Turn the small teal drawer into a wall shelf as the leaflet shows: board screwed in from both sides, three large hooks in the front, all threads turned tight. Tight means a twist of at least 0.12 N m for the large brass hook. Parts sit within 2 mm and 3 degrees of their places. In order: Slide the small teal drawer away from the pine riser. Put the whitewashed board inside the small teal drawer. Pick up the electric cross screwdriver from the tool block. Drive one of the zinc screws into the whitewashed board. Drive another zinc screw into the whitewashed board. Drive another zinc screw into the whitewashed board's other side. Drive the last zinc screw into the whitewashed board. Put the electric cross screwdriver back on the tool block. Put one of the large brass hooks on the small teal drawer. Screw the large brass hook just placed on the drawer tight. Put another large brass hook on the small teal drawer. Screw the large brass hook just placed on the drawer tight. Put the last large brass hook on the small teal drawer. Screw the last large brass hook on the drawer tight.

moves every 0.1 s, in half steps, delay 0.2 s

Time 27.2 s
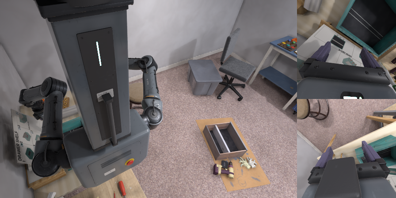C546 R447759519497600502522502402094e508664480 L339767444502600502582500442094e394656414

hold
B501498502
B502492507
B504485513
B507477520
B509469527
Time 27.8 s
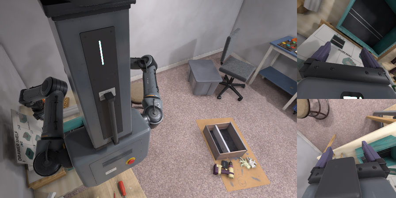C546 R447759521497600502523502403094e508664481 L339767444501600502582500443094e395656415

B511463533
B514457538
B516452543
B517447547
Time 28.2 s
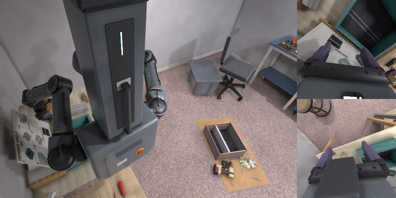C546 R442759530497600501532502405094e507664494 L342767443501600502587500451094e400656419

B518443551
B520439554
B521437556
B522436558
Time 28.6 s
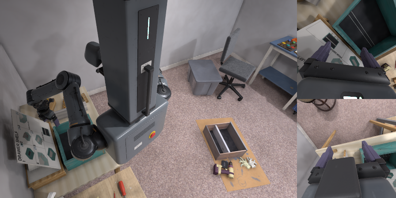C546 R433759544497600501546502411094e503664518 L347767444501600503594500465094e407656428

B522435559
B522435559
B522436557
B521438555
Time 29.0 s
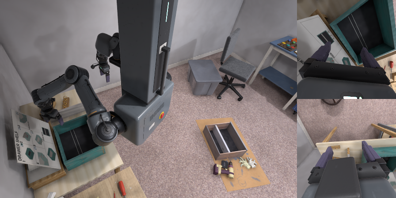C546 R419759559497600500561502421094e492664545 L353767445500600503598500482094e415656440

B519441553
B518444551
B517449546
B515454541
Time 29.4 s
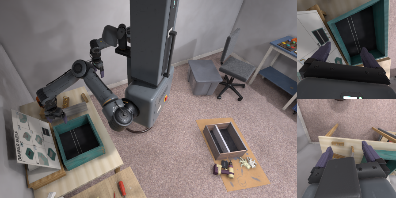C546 R404759571497600500574502432094e478664570 L358767447500600503600500499094e420656453

B513459537
B511465532
B508472525
B506479518
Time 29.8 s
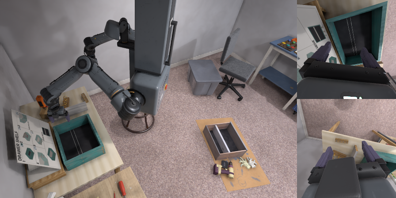C546 R391759577497600499582502442094e464664587 L361767449500600503599500512094e422656463

B504487512
B502494506
B500498505
B501497513
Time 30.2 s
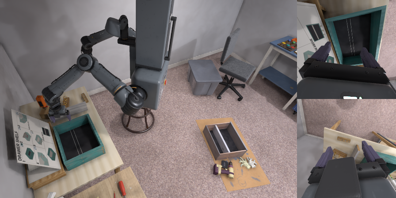C546 R386759580497600499584502447094e457664594 L362767449499600503599500517094e423656468

B503494525
B504490536
B505488546
B507486554
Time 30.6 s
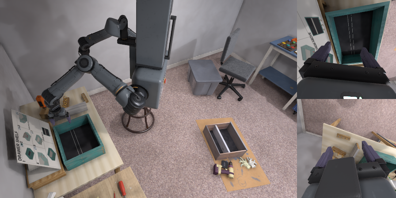C546 R380759574497600499587502451094e452664594 L364767443499600503597500522094e423656466

B508484562
B508483568
B508483572
B509482574
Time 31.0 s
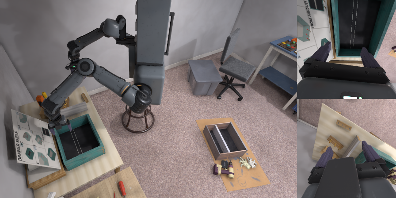C546 R361759553497600499595502470094e426664586 L372767422499600503591500542094e426656455

B510481576
B509481575
B509482572
B508484568
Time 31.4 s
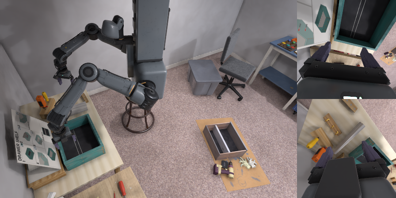C546 R347759529498600498600502490094e407664576 L385767402498600502580500560094e430656447

B508485562
B507486555
B505488546
B504491537
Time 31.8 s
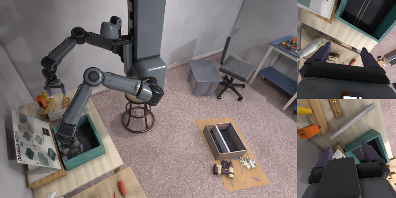C546 R338759501498600498599502511094e386664559 L401767385498600502566500575094e436656438

B503494527
B502496516
hold
hold
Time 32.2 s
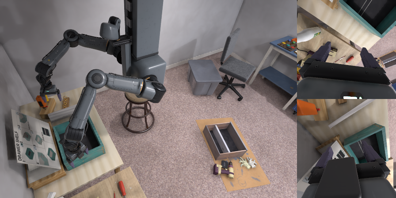C546 R336759487498600497598502521094e376664548 L411767378498600502558500581094e441656434

hold
hold
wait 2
L501500496500500498500
L506500490499500496500
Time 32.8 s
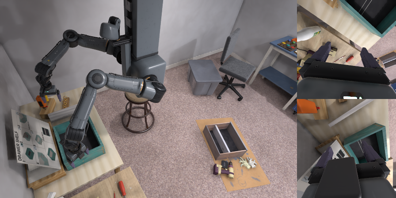C546 R336759487498600497598502522094e376664547 L411767378498600502558500581094e441656434

L509502486497502495500
L512502481496502493500
L515502476496502491500
L518502469495502487500e493522497
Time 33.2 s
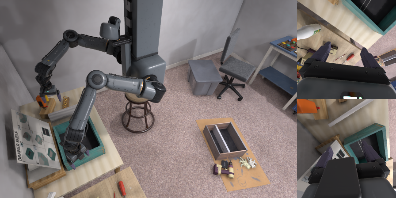C546 R336759487498600497598502522094e376664547 L413768375501600500559499581094e441657433

L521500467493502485500e491528496
L524500462492504481500e493526495
L527498457491506479500e494528491
L531496454491506477500e493534489
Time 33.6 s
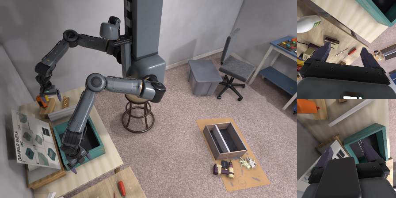C546 R336759487498600497598502522094e376664547 L417768368512599495560497580094e439661432

L534494449488506474500
L536490449485506470500
L537486447485506469500e494540491
L537482445484508467500e495548489
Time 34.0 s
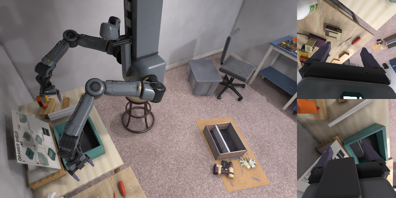C546 R336759487498600497598502522094e376664547 L424767358530594486562492578094e438668429

L537478445484510463500e495548489
L535472447481512459500e499552494
L531464448478514456500e497558497
L525460454477514452500e500560492
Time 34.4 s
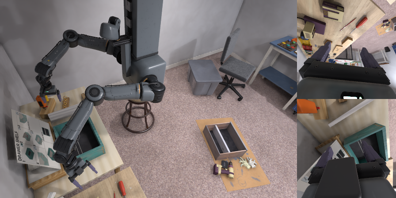C546 R336759487498600497598502522094e376664547 L433762345552581473564484575094e437678427

L515456458474516448500e504560491
L506452464474518446500e505564495
L494450473471520445500e508566498
L482450484469522441500e510568500
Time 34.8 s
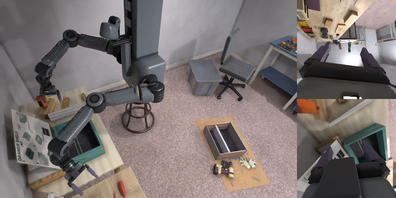C546 R336759487498600497598502522094e376664547 L437751334575544450565471571094e438694425

L468452495467524442500e515568501
L462458504465524442500e517570502
L458464513462524447500e519568504
L457470520461524453500e522564505
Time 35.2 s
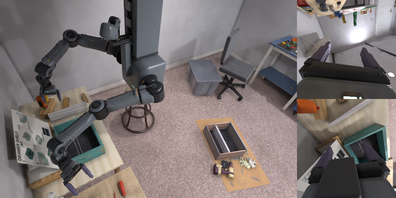C546 R336759487498600497598502522094e376664547 L432741332574502433562461568094e440705425

L464472520460524460500
L473474516460522468500
L480470513460520476500e524550505
L486464509460520484500e524548507
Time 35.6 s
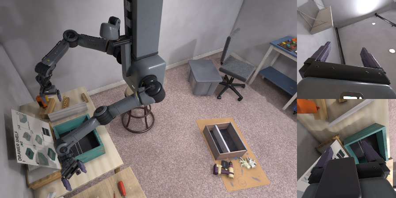C546 R336759487498600497598502522094e376664547 L423734337552454428562462569094e445722426

L487462513461522490500e525544509
L482460518461524492500e525542509
L475460526462528494500e527544510
L469462538464532494500e529544512
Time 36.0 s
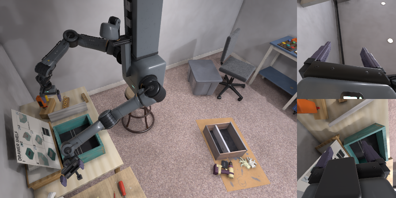C546 R336759487498600497598502522094e376664547 L420727339538432437569475568094e449729427

L462466549466536495500e530542514
L454472559468540495500e532542515
L451474566470542496500e534542513
L451476564473546500500e535540509
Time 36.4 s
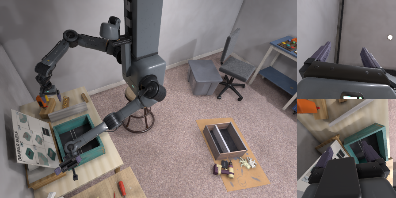C546 R336759487498600497598502522094e376664547 L412718348520415451584489553094e455739430

L447472557478554501500e539538502
L441462548486562501500e541534491
L427454541491570498500e542530478
L409452543496576491500e546528465
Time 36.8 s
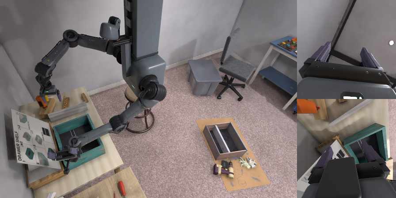C546 R336759487498600497598502522094e376664547 L400712362503407463598497518094e463748432

L388456560501582477500e548526457
L371470592502584463500e552520449
L364498633497580449500e551514446
L371530674486572436500e548508440
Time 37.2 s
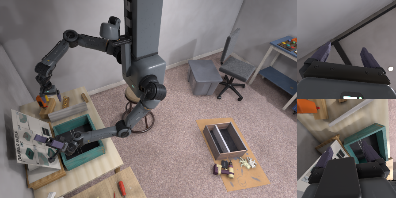C546 R336759487498600497598502522094e376664547 L374702378467409473586483452094e475754423

L389558703466558430500e540494432
L416570705435536437500e520474422
L446560664410514456500e499454420
L467536600402498483500e485442425
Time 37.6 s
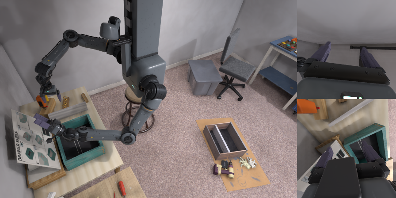C546 R336759487498600497598502522094e376664547 L352710415427432510545443432094e481755414

L477514552404492503500e477438435
L479502523411490514500e475436444
L480492504415490521500e475434450
L484488491417492524500e477434454
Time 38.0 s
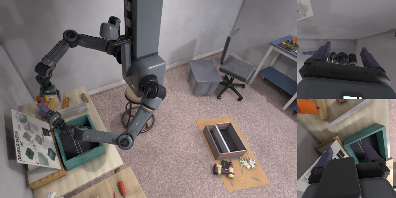C546 R336759487498600497598502522094e376664547 L345718436420461546538408488094e479744399

L486488485419492524500e483434459
L489488478424494525500e485434462
L492490471428496526500e488436466
L494492462430496526500e491438469
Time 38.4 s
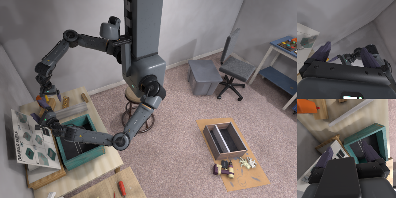C546 R336759487498600497598502522094e376664547 L341716434422480560553428546094e474730389

L493490461429498524500e494438473
L496492456433498523500e494438473
L500494453435500523500e499440476
L503498450434502519500e502440479
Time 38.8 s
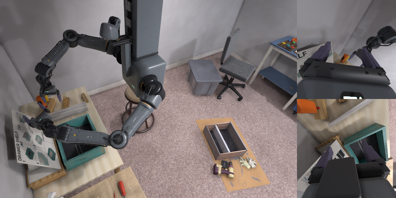C546 R336759487498600497598502522094e376664547 L340714425423501563562480576094e472712381

L506506452436504516500e500438480
L510522451441506511500
L513538458451506503500
L516550470466504495500e506464490
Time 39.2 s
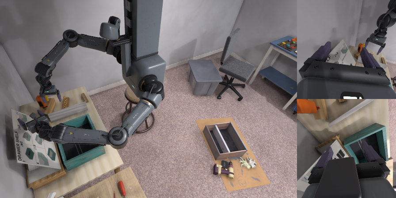C546 R336759487498600497598502522094e376664547 L341716414423522560564525573094e472699376

L517560484477504489500e501472496
L518562490485504487500e500478498
L519562494491502486500e500486498
L521564495495500485500e500496498
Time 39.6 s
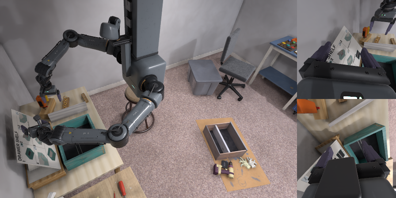C546 R336759487498600497598502522094e376664547 L344726409426537557568535565094e473694375

L521560495497498486500e501494496
L521556495497498486500e502492498
L520550496497500486500e496492501
L518544496497500488500e498498500
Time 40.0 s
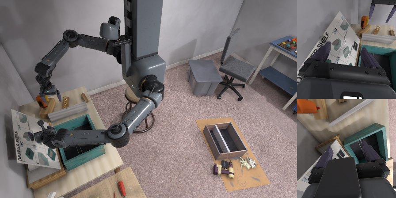C546 R336759487498600497598502522094e376664547 L349740408431547555571531563094e473692375

L519540494498498490500e502498498
L517536494498498490500e502498500
L513530493500500492500e496498501
L511526495501500494500e496494501
